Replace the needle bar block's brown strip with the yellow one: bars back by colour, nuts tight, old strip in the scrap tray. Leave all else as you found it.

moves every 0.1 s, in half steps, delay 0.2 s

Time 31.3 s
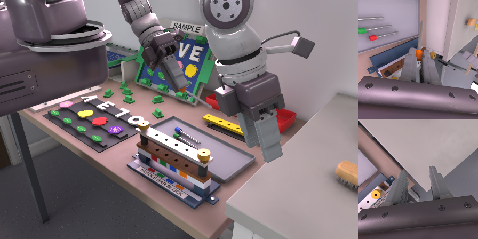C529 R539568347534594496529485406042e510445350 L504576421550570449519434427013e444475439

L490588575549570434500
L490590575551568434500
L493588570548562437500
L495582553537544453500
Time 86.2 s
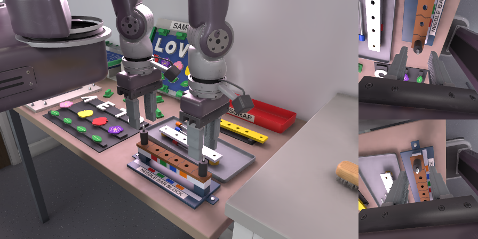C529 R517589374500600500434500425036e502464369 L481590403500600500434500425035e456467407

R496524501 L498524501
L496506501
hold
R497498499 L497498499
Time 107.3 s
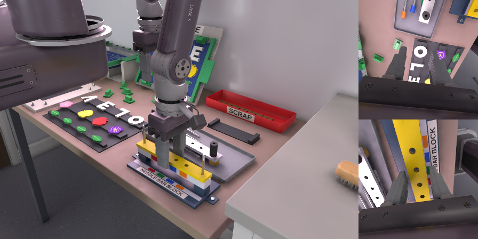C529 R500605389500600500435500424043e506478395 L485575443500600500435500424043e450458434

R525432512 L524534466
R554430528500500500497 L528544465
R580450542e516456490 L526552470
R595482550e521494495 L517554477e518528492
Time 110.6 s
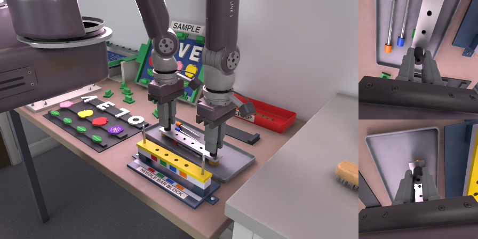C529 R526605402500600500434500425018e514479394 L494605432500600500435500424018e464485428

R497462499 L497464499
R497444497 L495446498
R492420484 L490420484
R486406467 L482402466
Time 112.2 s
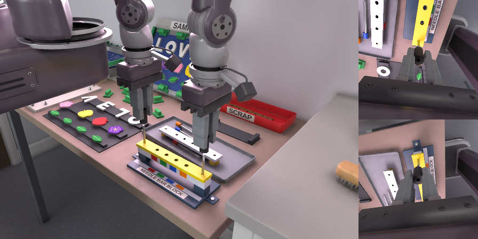C529 R517583374500600500434500424018e507456371 L481583403500600500435500424018e454462408

R497502499 L498502501
R497506499 L498508501
R498512501 L498514501
R498516501 L498518501
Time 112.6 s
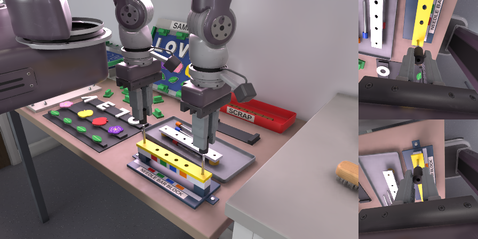C529 R517584374500600500434500424018e508457371 L481584403500600500435500424018e454463408

R496514499 L498514501
R496506499
hold
hold
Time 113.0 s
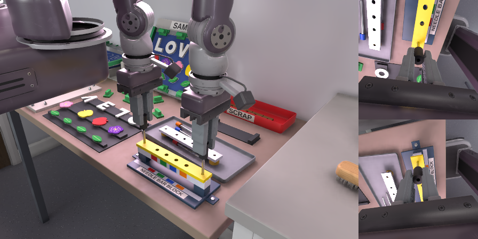C529 R517587374500600500434500424018e509460371 L481587403500600500435500424018e455465408

hold
hold
R498512501 L497512499
R498526501 L497526499
R497536499 L498536501
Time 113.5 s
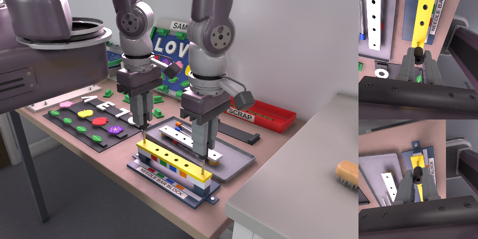C529 R517586374500600500434500424018e509460371 L481587403500600500435500424018e455465408

R497544499 L498548501
R498546501 L498550501
R496534501499500503514 L498534501500500500514
R496516501 L496516499500500500500
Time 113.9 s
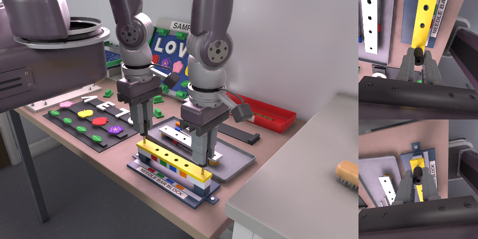C529 R517594374501600501434501425019e511467371 L481594403501600500435501424018e458471407

hold
L496498499
hold
hold
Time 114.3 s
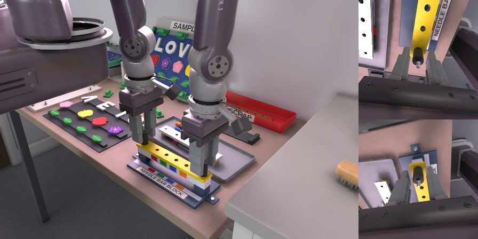C529 R517598374500600500434500424033e512471372 L481599403500600500435500424032e459475407

R498490501 L498490501
R498478501 L498478501
R497462499 L498460501
R502446499 L503450503499500498506
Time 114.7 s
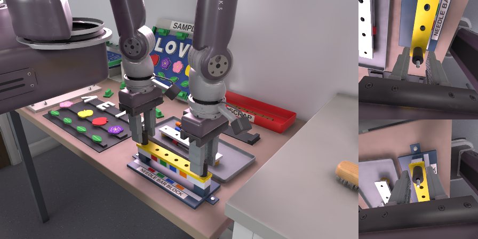C529 R517598374500600500434500425033e512471372 L481598403500600500435500424032e459475407

R530432507 L531456517500502500500
R560428513500500500505e498442494 L564472531500506500509e503494514
R591442517e513464495 L589504543500508500500e528536533
R611462521500500500504 L600536550500508500506e547568532
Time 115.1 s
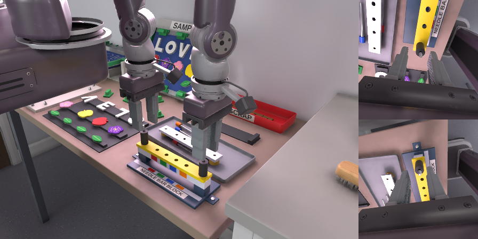C529 R520587374500600500434500425033e508461371 L484589405500600500434500425038e457468409

R615472522 L590560545500508500500
R606474520 L569570535
R577480516 L537562521501502497500
R548484509 L511548509
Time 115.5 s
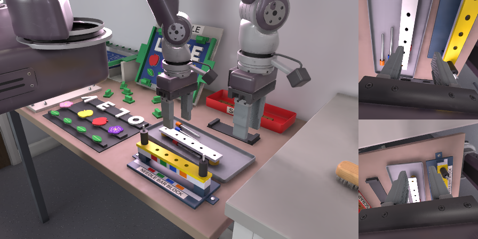C529 R542577378500600500434500424040e513457370 L504596414499600499430499429053e465480416

R520490504 L500526500
R504496501 L497510499
hold
hold
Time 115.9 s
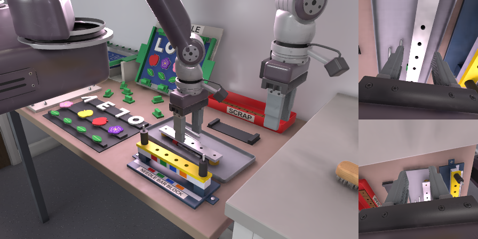C529 R554574381500600500434500424040e517459371 L509606417500600500429500429053e468493418

L498510501500500500494
L496522499500500500488
L498526501
L498524501
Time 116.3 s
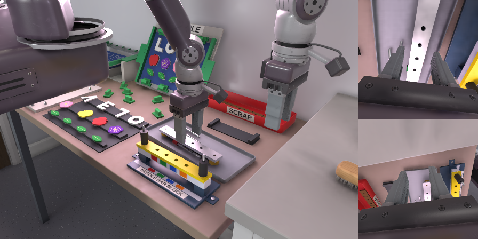C529 R555574381500600500434500424040e517459371 L509607417500600500429500429047e468494418

L498514501
hold
hold
hold
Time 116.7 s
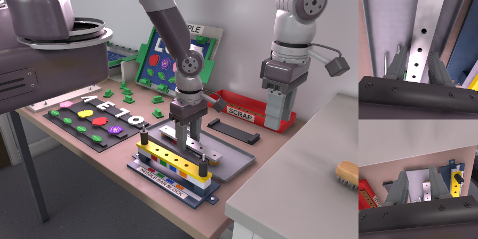C529 R554574381500600500434500424040e517459371 L509613417500600500429500429041e468499418

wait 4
L497496499500500500482
hold
hold
L498498501
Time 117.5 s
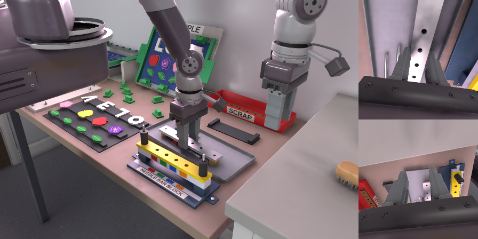C529 R554574381500600500434500424040e517459371 L509612417500600500429500429030e468499418

L498496501499500498491
hold
L498488501
L498478501
L497460499
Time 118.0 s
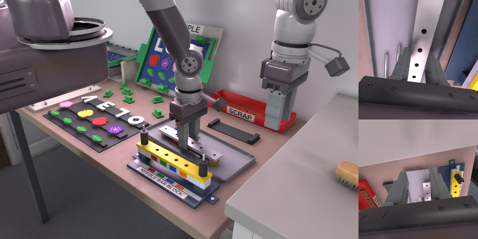C529 R554574381500600500434500424040e517459371 L509612417500600500429500429030e468498418

L496438499
L495416491
L490398476501498502500
L478406448501496502500
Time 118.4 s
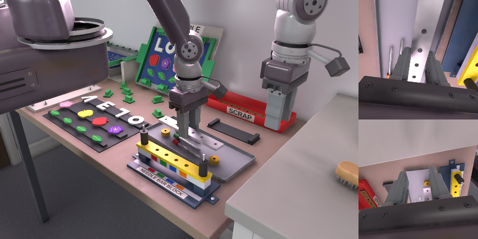C529 R555574381500600500434500424040e517459371 L509599416501600500429500429030e467486417

L465434417501494502500
L458464398501494502500
L459482394498494501500
L466502414498494501500
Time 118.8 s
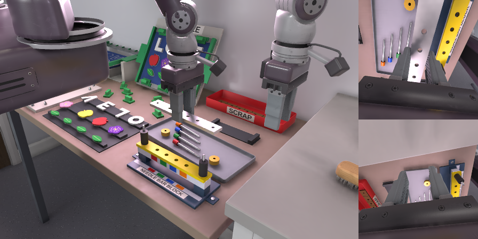C529 R554574381500600500434500424040e517459371 L504585403501600501432501427030e462474411

L479520450
L488522479498498501500
L495510493
hold
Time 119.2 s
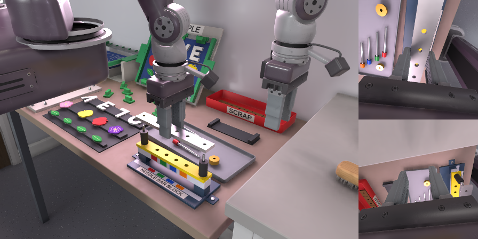C529 R554574381500600500434500424040e517459371 L499588388500600500434500425030e460473399

hold
hold
L496504499
L497512499
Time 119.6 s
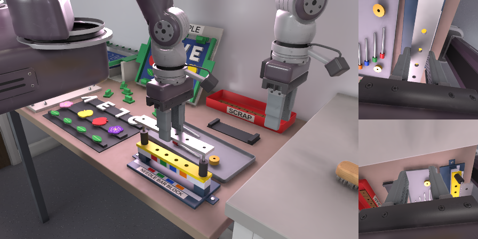C529 R554574381500600500434500424040e517459371 L499588388500600500434500425030e460474399

L498516501
L498518501
L498520501
L497518499
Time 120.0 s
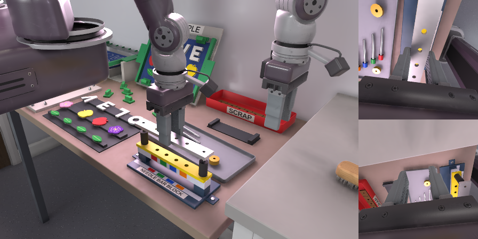C529 R554574381500600500434500424040e517459371 L499591388500600500434500425030e461476399

L496510499
hold
hold
L498498501
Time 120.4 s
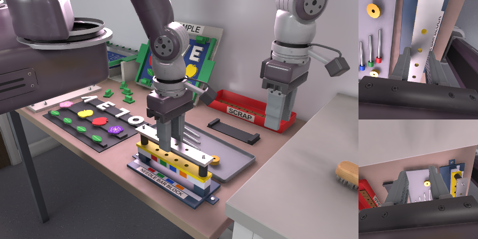C529 R554574381500600500434500424040e517459371 L498595388500600500434500425030e461479399

L498498501500500500512
hold
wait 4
R486506509500500500503 L497484499
R472516518500498500500 L498470505
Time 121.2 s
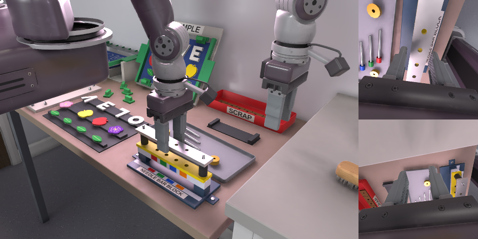C529 R554574381500600500434500424040e517459371 L499595388500600500434500425042e461479399

R455530530500496500500 L492458532500492500500
R440544540500494500500 L487460568500486500503
R430552548500492500500 L484488601500480500500
R425556553500492500500 L483522622502474499500
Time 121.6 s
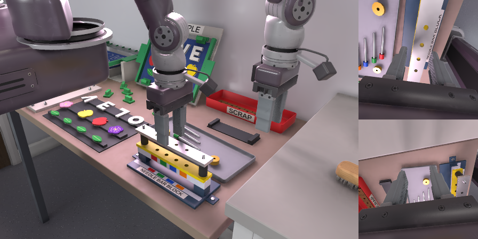C529 R548580386500600500436500423043e516462376 L498588393500600500437500422042e460471404

R427562551500492500503 L482536631502472499500
R433568544500492500500 L481542629500474500500
R450572532 L483558610502478499500
R467572522502498499500 L486574581503482501500
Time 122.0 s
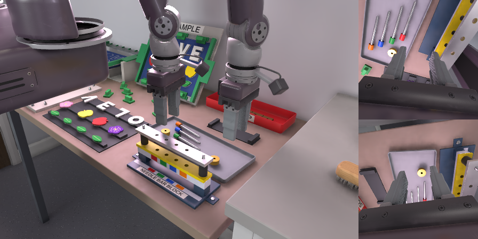C529 R534591395500600499440499420046e514468384 L495591415500600500450500413045e461473416

R482560510502498499500 L490570546503490501500
R492540503 L496554518
R497520499 L495532504
hold
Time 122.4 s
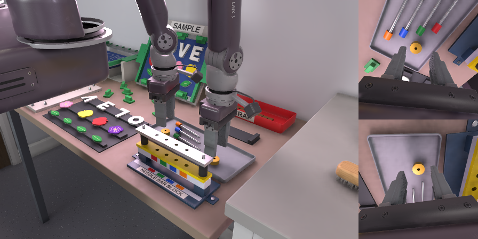C529 R527606401500600499442499418046e514481392 L493605433499600499462499408045e464484429

R498498501
hold
R498500501500500500496 L500500500499500498496
R498508501 L500510500
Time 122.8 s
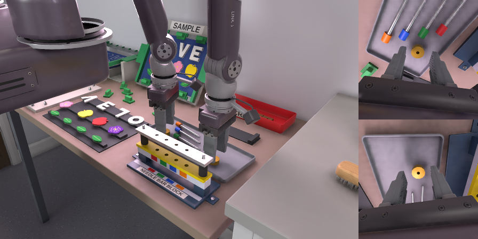C529 R527609401500600500442500418046e515483392 L493609433500600500462500408045e464488429

R496518499500500500496 L496520501500500500494
R496524499 L496524501
R496522501 L496524499
R496514501
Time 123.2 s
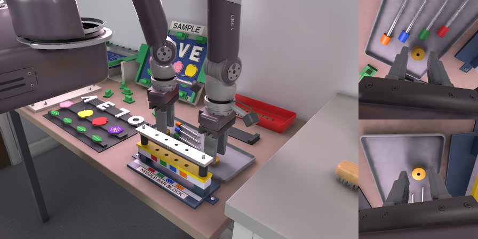C529 R527612401500600500442500418038e515487393 L493612433500600500462500408038e465492429

L496502499
hold
R497496499
R497496499502500499482 L498498501500500500482
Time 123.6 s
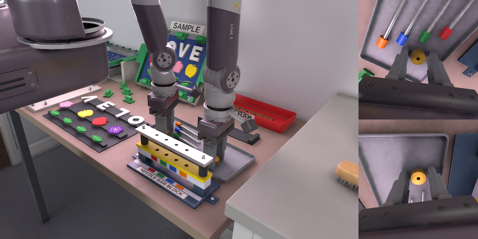C529 R526615401500600500442500418038e515489393 L493615433500600500462500408038e465493429

hold
R498498501500500500500
hold
R498498501500500500493 L498498501500500500495
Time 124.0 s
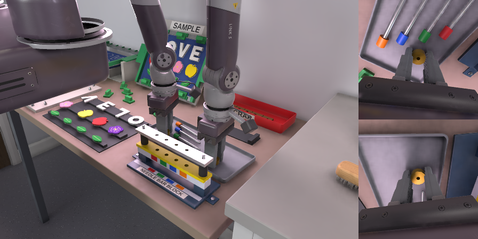C529 R526615401500600500442500418026e516489393 L493615433500600500462500408024e465493429

R497496499 L498496501
R497490499500500500504 L497492499
R498476501 L497478499
R498460501 L497458499
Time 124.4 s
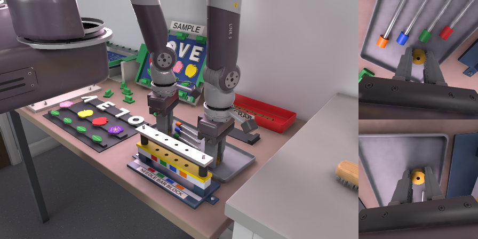C529 R526614401500600500442500418026e515488393 L493615433500600500462500408024e465493429

R497426499 L498426501
R497398497 L497398497
R489390481 L493394486
R482400460 L486408471
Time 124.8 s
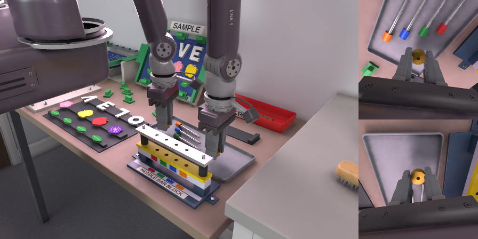C529 R527602401500600501443501418026e512474390 L493603433500600500462500408024e462479429

R473430429 L478432448
R466464408498498501500 L471458428
R464488402498488501500e490482436 L466480414
R467498410500472500500 L466490412
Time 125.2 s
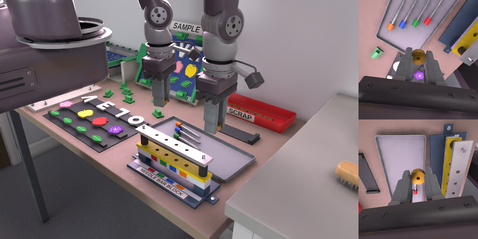C529 R523584390500600501443501418026e507459379 L489586425500600500462501408024e457465421

R475506441500444500500 L467496418
R487512475500420500500 L471502429
R496512495500420500500 L482514455
R498510501500434500500 L491522480
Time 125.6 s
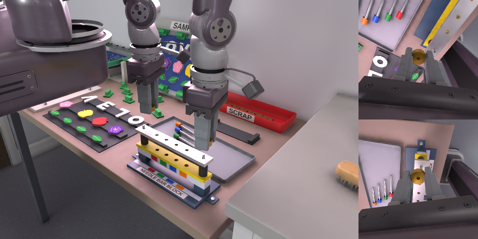C529 R517585374500600500470500405026e509459371 L483584407500600501462501408024e454463410

R496506499500462500500 L495516493
Re471508491
Re471504491
Re472504493 L496498499
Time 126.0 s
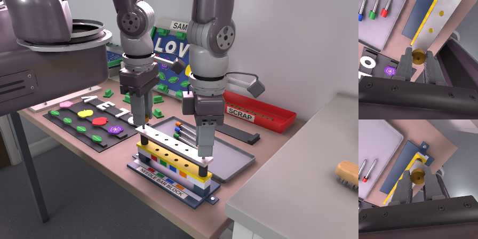C529 R517587374500600500509500400026e509460371 L481587403500600500462500408024e455465408

hold
R498498501
hold
hold
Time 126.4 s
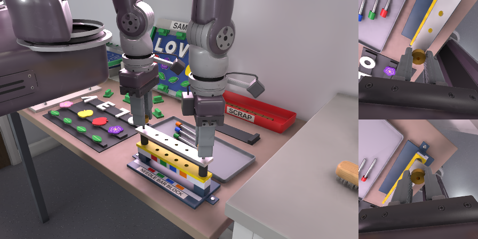C529 R517587374500600501509501400026e509460371 L481587403500600500462500408024e455465408

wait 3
R496502499 L498504501
R496506499 L498508501
R497508499 L496508499
R497508499 L496508499499498498500
R498508501 L498508501
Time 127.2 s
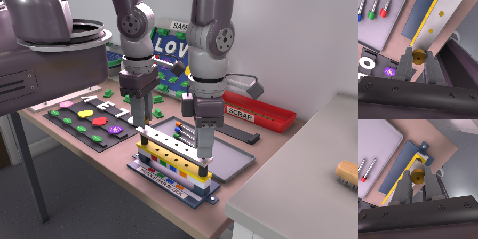C529 R517588374500600501509501400026e509461371 L481588403500600500462500408024e455466408

R496508501 L498508501500500500500
R496504499
hold
hold
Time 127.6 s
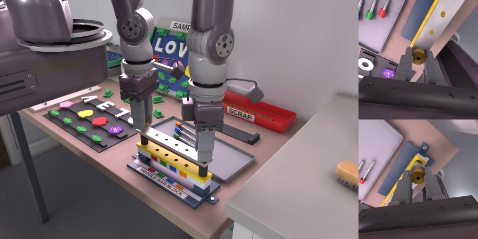C529 R517590374500600500509500400026e508463371 L481590403500600500462500407024e456468408

R496502499500500500490 L497500499500500500490
hold
hold
hold
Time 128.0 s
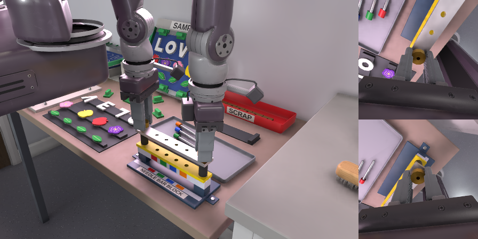C529 R517590374500600500509500400026e508463371 L481590403500600500462500407024e456468407

R496502499500526500500 L497500499500528500500
R496502499498574501500 L497500499500574500500
R496502499498608501500 L497500499500608500500
R496502499500620500500 L497500499502618499500
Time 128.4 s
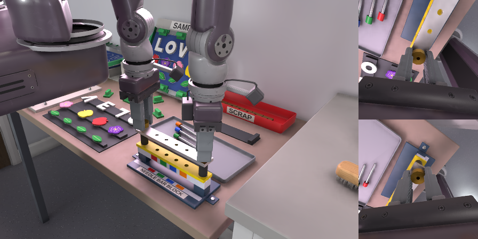C529 R517590374500600500484500401026e508464371 L481590403500600500440500420024e456468408

R496502499500620500500 L496500499502620499500
R496502499500622500500 L496502499502622499500
R496502499500620500500 L496502499502620499500
R495502498498620501500 L496502499502620499500
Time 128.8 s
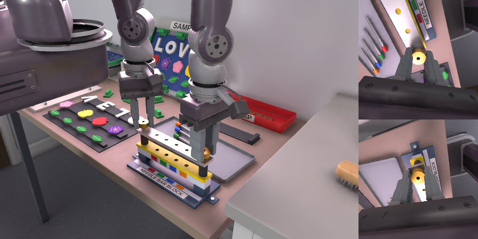C529 R517590374501600500413501451026e507464371 L481590403500600500400500496024e456468408

R495502498498622501500e512502504 L495502498500622500500
R495502498500622500500e507502502 L495502498500620500500
R495502498500620500500e507504502 L494502500502620499500
R493502498500622500500 L494502500502622499500
